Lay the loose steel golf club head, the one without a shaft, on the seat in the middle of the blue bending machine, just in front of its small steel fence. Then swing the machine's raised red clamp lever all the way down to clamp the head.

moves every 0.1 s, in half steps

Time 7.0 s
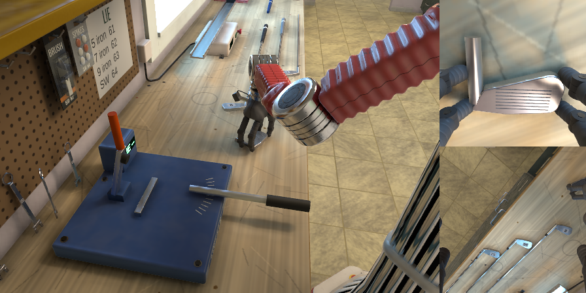C537 R597539498500600500414500450126t518426647i518574647m482574647r482426647e677493511 L531655467500600499560501580080t519548647i518452647m482454647r482550646e542582387

Lt500474497i500539492m500538492r500459493
L503494499t499476497
L501486498r500460493
L500470500
L500454500
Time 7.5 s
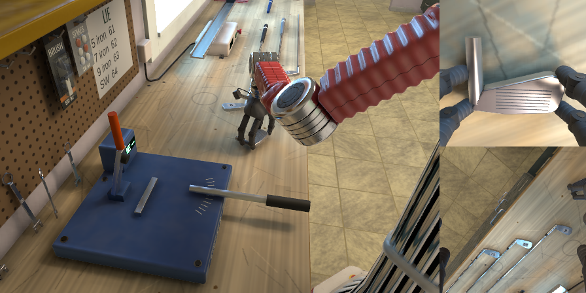C537 R597539498500600500414500450126t518426647i518574647m482574647r482426647e677493511 L532652467500600500560500580077t520546647i518453647m482455647r482550646e542581387

L500438500
L501434498
L501448498
L501474498
hold
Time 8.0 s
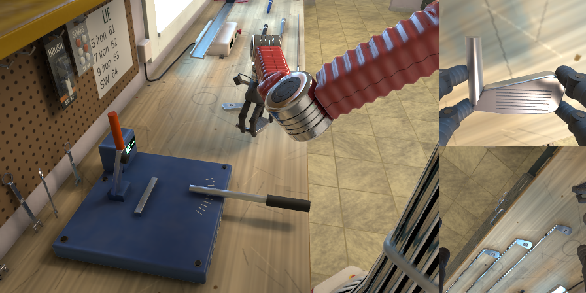C537 R597539498500600500414500450126t518426647i518574647m482574647r482426647e677493511 L531641467500600500560500580077t520546647i518453647m482455647r482550646e538578385

hold
hold
hold
L493488486500482500500
L484478472500464500500
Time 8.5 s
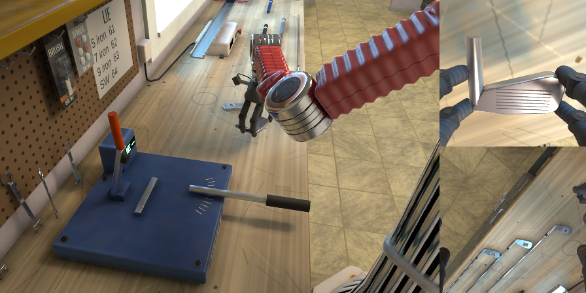C537 R597539498500600500414500450126t518426647i518574647m482574647r482426647e677493511 L530641466500600500554500584077t520546647i518453647m482455647r482550646e538578385

L471470455500444500500
L465468444500432500500i501538492m501537491r501460493e495502450
L460470440500424500500i501538492m501537491r501460493
L461478438500422500500i501538493m501537492r501460494
L461482438500420500500i501538493m501537492r501460494
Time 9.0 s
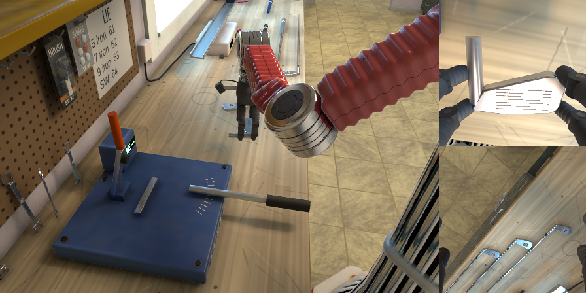C537 R597539498500600500414500450126t518426647i518574647m482574647r482426647e677493511 L521635452500600500495500600077t520547647i518453647m482455647r482550646e536577373

L461488438500420500500i502538493m501537492r502460494
L459490437500420500500i502538493m502537492r502460493e507502453
L460490440500422500500i502538493m502537492r502460493
L460490440500422500500i502538493m502537492r502460493
L461490438500420500500i502538493m502537492r502460494
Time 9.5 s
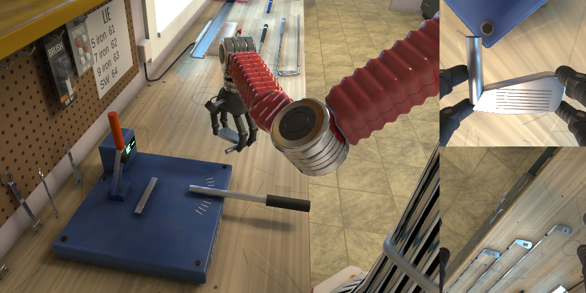C537 R597539498500600500414500450126t518426647i518574647m482574647r482426647e677493511 L510633437500600501431500572077t520547647i518453647m482455647r482550646e538577360

L459492437498420499500i502538493m502537492r502460494
L461492438498422499500i502538493m502537492r502460493e514506467
L459492437500420500500i502538493m502537492r502460493
L462494441500420500500i502538493m502537492r502460493
L460494440500420500500t498477497i502538493m502537492r502460494
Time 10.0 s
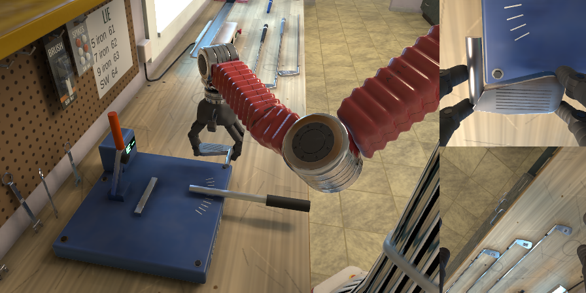C537 R597539498500600500414500450126t518426647i518574647m482574647r482426647e677493511 L500632421500600501400500509077t520547647i518453647m482455647r482550646e541578351

L461498438500420500500i502538493m502537492r502460494
L460498440500422500500i502538493m502537492r502460493e518512484
L460498440498422499500i502538493m502537492r502460493e518514488
L461498438498420499500i503538493m503537492r503460493e506498481
L461500438499420502500i503538493m503537492r503460493e501490477
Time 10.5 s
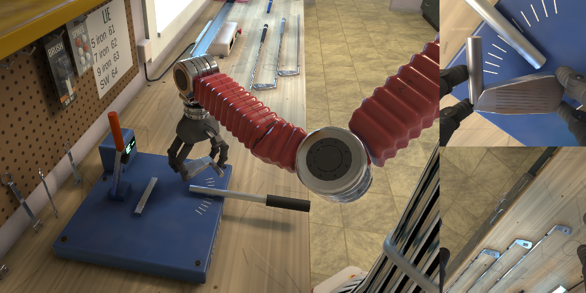C537 R597539498500600500414500450126t518426647i518574647m482574647r482426647e677493511 L489633406500600501418501442077t520547647i518453647m482455647r482550646e544580345

L459500437499420502500i503538493m503537492r503460493
L460504440500422500500i503538493m503537492r503460493
L463508443500424500500i503538493m503537492r503460493
L466512447498430499500i503538493m503537492r503460493e503502497
L471512455498444499500i503538493m503537492r503460493e496492490
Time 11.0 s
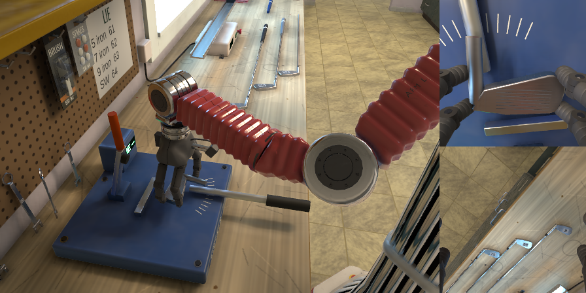C537 R597539498500600500414500450126t518426647i518574647m482574647r482426647e677493511 L479636391501600500471500404077t520547647i518453647m482455647r482550646e546580343

L479508467499460502500i503538493m503537492r503460493e495492491
L490502483499478502500i503538493m503537492r503460493e500496496
Li503538493m503537492r503460493
Li503538493m503537492r503460493
Li503538493m503537492r503460493
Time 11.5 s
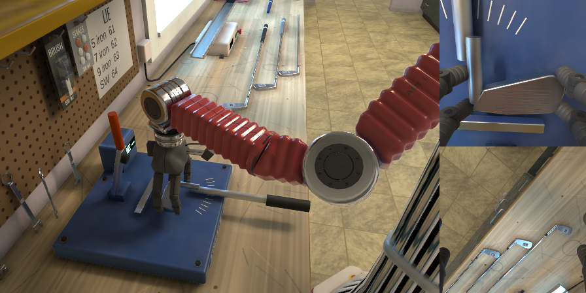C537 R597539498500600500414500450126t518426647i518574647m482574647r482426647e677493511 L477637388500600500485500401077t520547647i518453647m482455647r482550646e545579342

L498496499i503538493m503537492r503460493
L485498500i503538493m503537492r503460493
L470502500500502500500i504538493m504537492r504460493
L462510502i504538493m504537492r504460493
L462520502500502500500i504538493m504537492r504460493
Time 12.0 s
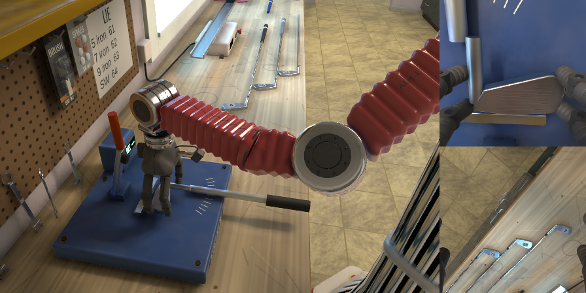C537 R597539498500600500414500450126t518426647i518574647m482574647r482426647e677493511 L471639389500600500483500401077t520547647i518453647m482455647r482550646e542577346

L476526501i504538493m504537492r504460493
L492526499i504538493m504537492r504460493
L501522498t497477497i504538493m504537492r504460493
L503514499i504538493m504537492r504460493
Li504538493m504537492r504460493
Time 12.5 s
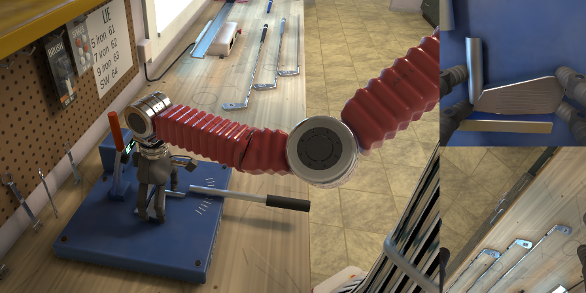C537 R597539498500600500414500450126t518426647i518574647m482574647r482426647e677493511 L469645389500600500483500401078t519547647i518453647m482455647r482550646e540577350

Lt498477497i504538493m504537492r504460493
Li504538493m504537492r504460493
Li504538493m504537492r504460493
L501502498t499483498i503529496m503528495r503470496
Lt499494500i501510500m501510500r501489500
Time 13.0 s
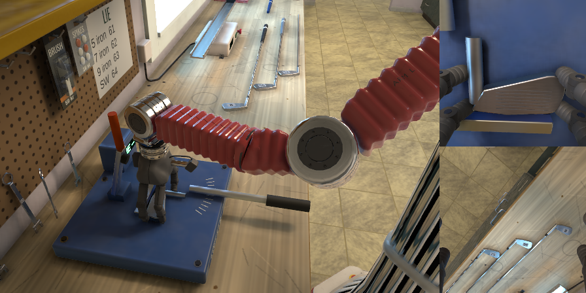C537 R597539498500600500414500450126t518426647i518574647m482574647r482426647e677493511 L469645389500600500483500401078t519547647i518453647m482455647r482550646e540577350

L501500498t500501500i500500501m500500501r500500501
Li500499500m500499500r500501500
L500498500m500499500
Lt499500500i500499500
L502496501t500502500i500497500m500498500r500501500
L501494498t500507500i500493500m500492500r500506500
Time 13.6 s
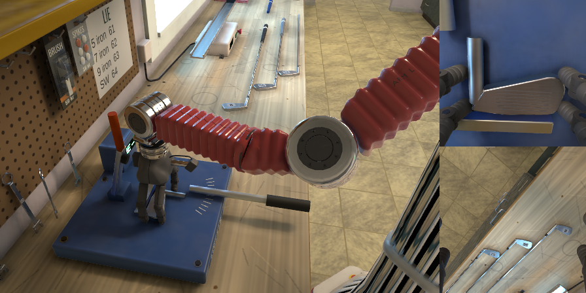C537 R597539498500600500414500450126t518426647i518574647m482574647r482426647e677493511 L469645389500600500483500401083t519550647i518450647m482452647r482553646e540577350

L501488498t500511500i500490500m500487500r500510501
L501474498t499508500m500490500r500508500
L505458498501500503500t499499500i500501500m500500499r500499500
L510436496502500510500t500499500i500500499m500500499r500499500
L518418494503502519500t500494500e526500444
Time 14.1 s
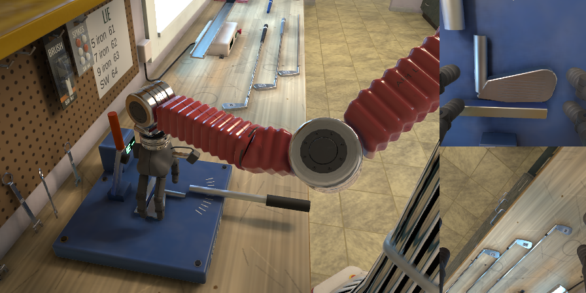C537 R597539498500600500414500450126t518426647i518574647m482574647r482426647e677493511 L469637389497600501483500401097t518557647i518444647m482444646r482560647e541576345

L522410494506502528500i500502500m500502500r500498500e535504437
L522408494506500533500t500494500i500506500m500506500r500493500e541506437
L513408495507500535500t500493500r500490500e538504446
L501410498507500535500t500493500i500506500m500506500r500489500
L484412502506500537500t500494500i500507500m500508500r500489500
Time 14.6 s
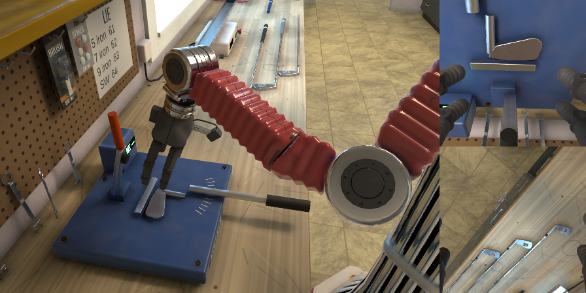C537 R597539498500600500414500450126t518426647i518574647m482574647r482426647e677493511 L472614388469595506482500402083t519548647i518449646m482449646r482551647e550577331

L471412503506500537500t500496500i500509500m500510500r500489500
L458414506507500535500t500496500i500511500m500511500r500488500
L454424507507500531500t500495500i500512500m500511500r500488500
L458438506504500526500t500494500i500512500m500512500r500488500
L468454504503500519500t500493500i500512500m500511500r500495500
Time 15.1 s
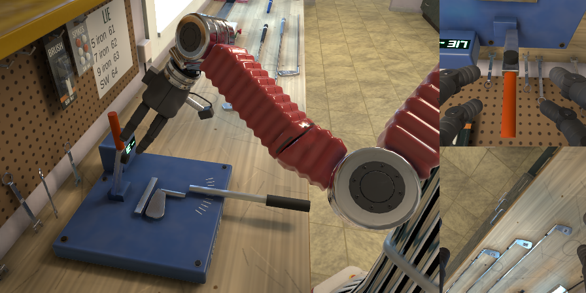C537 R597539498500600500414500450126t518426647i518574647m482574647r482426647e677493511 L462594390443582511482500402060t519540647i518464646m482464646r482534647e549575329

L484474502502500512500t500492500i500505500m500505500r500495500
Li500505500m500505500r500496500
L501498498500500500500t500495500
Lt500498500i500501500m500500501r500499500
Lt500494499i500507499m500507499r500492498
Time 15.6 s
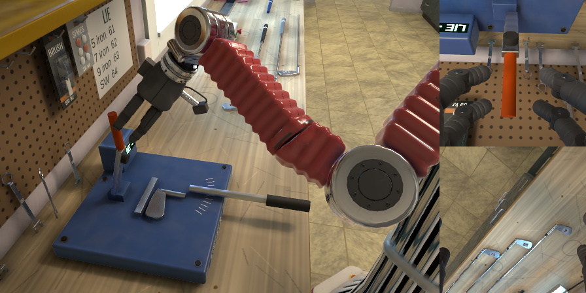C537 R597539498500600500414500450126t518426647i518574647m482574647r482426647e677493511 L459591390440579511482500402044t519531647i518472646m482471646r482529647e549575329

Lt500498500i500501500m500501500r500499500
Lt500497499i500503499m500503499r500497499
L491500501t500498500i500501500m500501500r500499500
L474500504t500499500i500500501m500500501r500499500
L455502509t500495499i500507499m500508499r500492499
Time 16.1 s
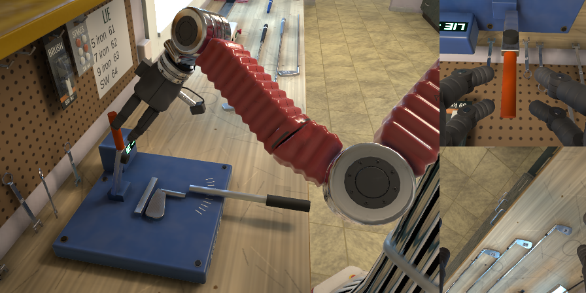C537 R597539498500600500414500450126t518426647i518574647m482574647r482426647e677493511 L457592390440579511482500402036t519527646i518475646m482475646r482525646e547574330

L443502513500502500500t500499500i500500501m500501500r500500501
L441504512i500501500m500502500r500499500
L446502510t500494499i500509498m500509498r500492498
L460500507t500500501i500501500m500500501r500499500
L474498504t500497501i500503501m500502501r500497501
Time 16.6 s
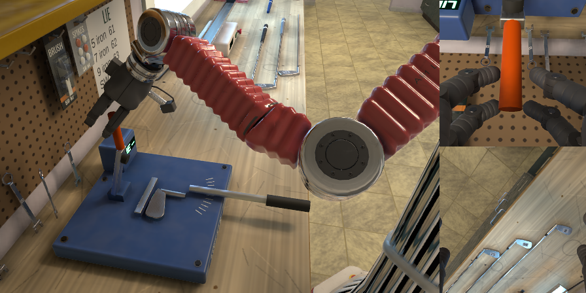C537 R597539498500600500414500450126t518426647i518574647m482574647r482426647e677493511 L444593394440579511481500402024t519522646i518482645m482482645r482518645e540569336

L488498504t500496501i500503501m500503501r500497501
L493498501t500491500i500508501r500492501
Lt500490500i500505500m500505500r500495500
L501496498t500495500i500505500m500505500r500495500
L505496498t500496500i500504500m500505500
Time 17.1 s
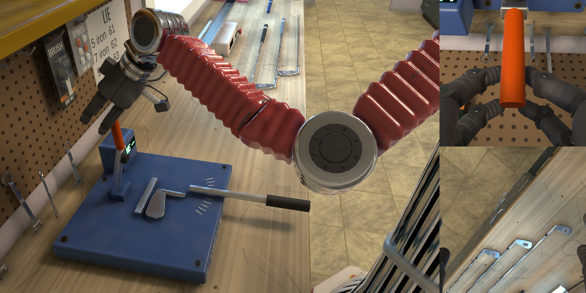C537 R597539498500600500414500450126t518426647i518574647m482574647r482426647e677493511 L441593394440579512481500402010t519513647i518486647m482486647r482513647e538568338

L508498497t500493497i500512496m500511496r500489496
L514498497t500498500i500502500m500501500r500499500
L524500495500500496500m500500501
L538504492498500490500
L550508489497500486500i500498500
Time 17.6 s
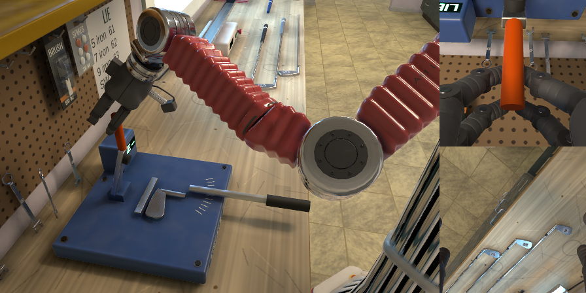C537 R597539498500600500414500450126t518426647i518574647m482574647r482426647e677493511 L446594393442581511481500402005t518511647i518490647m482490647r482510646e540570336

L562516487496500479500
L572524484496500474500
L573534485494500472500
L573546485493500469500i500502499
L569556485494500467500
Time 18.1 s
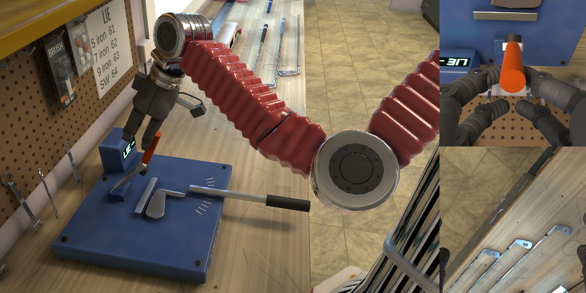C537 R597539498500600500414500450126t518426647i518574647m482574647r482426647e677493511 L464602390461592507481500402008t518511647i518487647m482490647r482510646e544572333

L564562488496500468500i500503499
L555568488495500470500t500499499
L548574490494500472500i500503499
L540576493494500472500i500503499
L531574493494500474500
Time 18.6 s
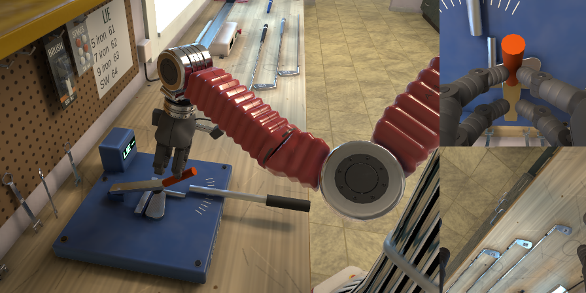C537 R597539498500600500414500450126t518426647i518574647m482574647r482426647e677493511 L478620387486599503482500402005t518510646i518489647m482490647r482510646e548576333

L521562496496502479500
L514554497498500484500
L508540497498500488500i500501500
L505528498i500499500
L503516497499500497500
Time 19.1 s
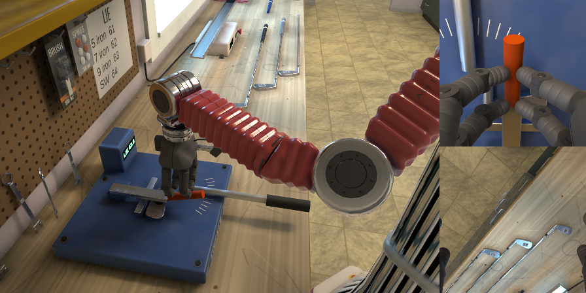C537 R597539498500600500414500450126t518426647i518574647m482574647r482426647e677493511 L481633387499600500481500402005t518511646i518489646m482490647r482510646e547578337

hold
Lt500499500i500502500
Lt500498499i500505499m500505498r500496499
Lt500494498i500510497m500510496r500492497
L505490498t500497499i500505498m500504498r500496498
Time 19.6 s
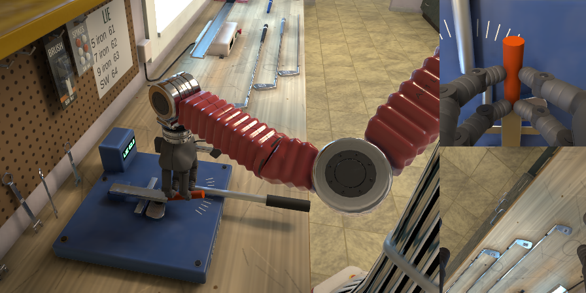C537 R597539498500600500414500450126t518426647i518574647m482574647r482426647e677493511 L482633387500600500481500402010t518512646i518487647m482494645r482508646e547578337

L508466497t500499500i500499500m500496502r500503501
L513434495t500501500m500495502r500504501e493472471
L520408493t500504500i500496501m500493501r500506501e480442450
L526398494t500507500i500494500m500491500r500508500e475420440
L531400493t500509500i500491500m500489500r500510500e479422448
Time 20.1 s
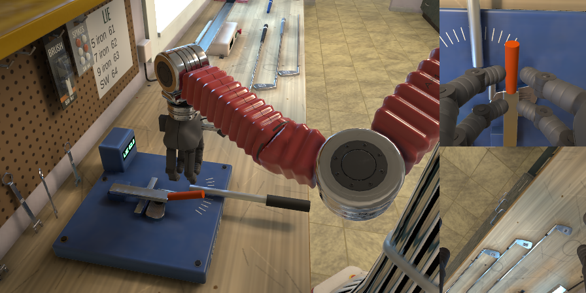C537 R597539498500600500414500450126t518426647i518574647m482574647r482426647e677493511 L486617385499600500481500402014t518515646i518485647m482487647r482513646e544568328

L528416494t500510500i500489500m500489500r500511500e487436460
L523432497t500510500i500489500m500489500r500512500e489448469
L514456497t500511500i500489500m500488500r500512500e492464482
Lt500511500i500488500m500488500r500512500e495480491
L503494499t500511500i500488500m500488500r500512500
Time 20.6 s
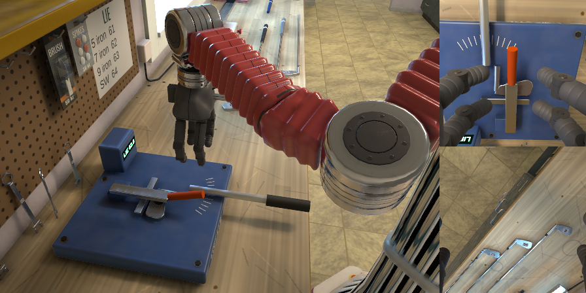C537 R597539498500600500414500450126t518426647i518574647m482574647r482426647e677493511 L490603385500600500481500402047t518532646i518469647m482470647r482530646e541556321

L501498498t500511500i500488500m500488500r500512500
Lt500511500i500488500m500488500r500512500
Lt500511500i500488500m500488500r500512500
Lt500511500i500488500m500488500r500512500
Lt500511500i500488500m500488500r500512500
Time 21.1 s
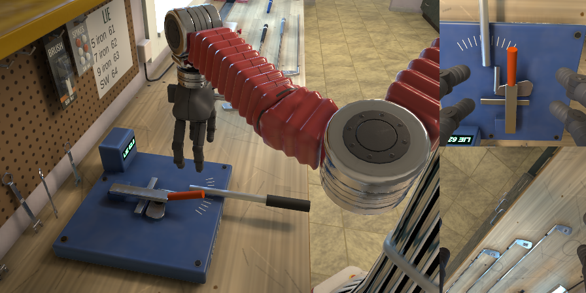C537 R597539498500600500414500450126t518426647i518574647m482574647r482426647e677493511 L490603385500600500481500402082t518549646i518451647m482452647r482548647e541556321

Lt500511500i500488500m500489500r500511500
Lt500511500i500489499m500489499r500511500
Lt500510500i500489499m500489499r500511500
Lt500512500i500489500m500488500r500512500
Lt500509501i500489500m500488500r500511500
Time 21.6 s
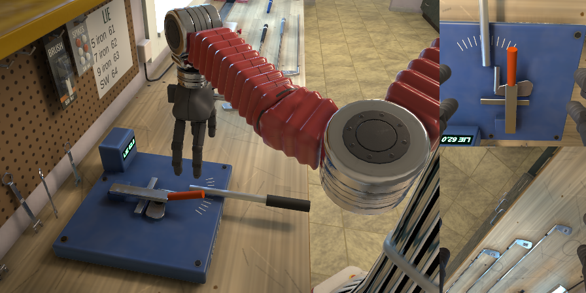C537 R597539498500600500414500450126t518426647i518574647m482574647r482426647e677493511 L490603385500600500481500402118t518567647i518433646m482434647r482566647e541556321

Lt500504501m500492500r500508500
Lt500504500
hold
hold
hold
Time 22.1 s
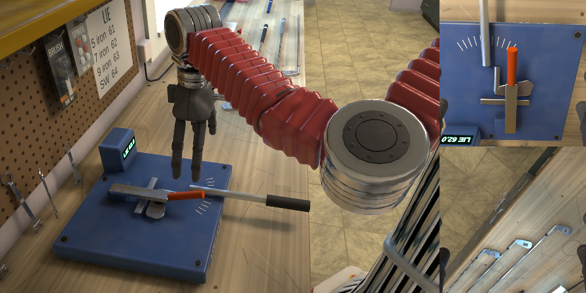C537 R597539498500600500414500450126t518426647i518574647m482574647r482426647e677493511 L490603385500600500481500402126t518575647i518426646m482426647r482574647e541556321

hold
hold
hold
hold
hold
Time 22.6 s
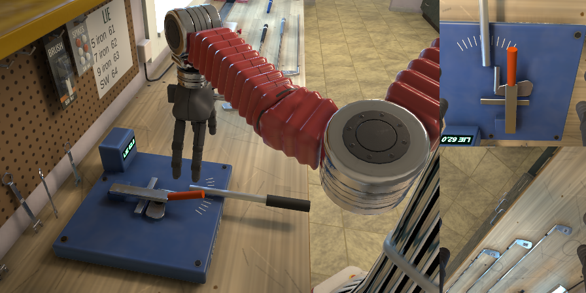C537 R597539498500600500414500450126t518426647i518574647m482574647r482426647e677493511 L490603385500600500481500402126t518575647i518426646m482426647r482574647e541556321

hold
hold
hold
hold
hold
